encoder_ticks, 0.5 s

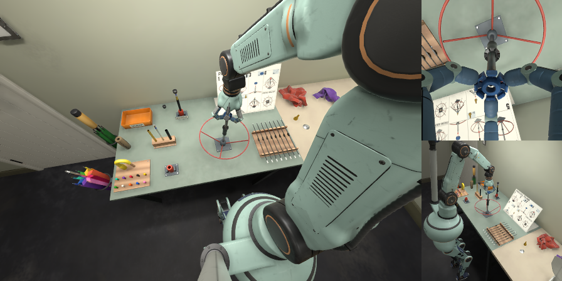R joints -9 8 118 -3 45 -27, 390 60 276, 2 -1 -100, 78 62 0, 34, tips 0 -26 132, 21 12 131, -23 12 132. Torso joints 283. Base. Camera 35 199 774, 45 -8 -89, -18 -98 0
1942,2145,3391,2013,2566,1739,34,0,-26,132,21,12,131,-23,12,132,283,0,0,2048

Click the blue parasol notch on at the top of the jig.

1942,2159,3400,2012,2541,1740,20,0,-19,129,12,8,127,-12,6,126,283,0,0,2048
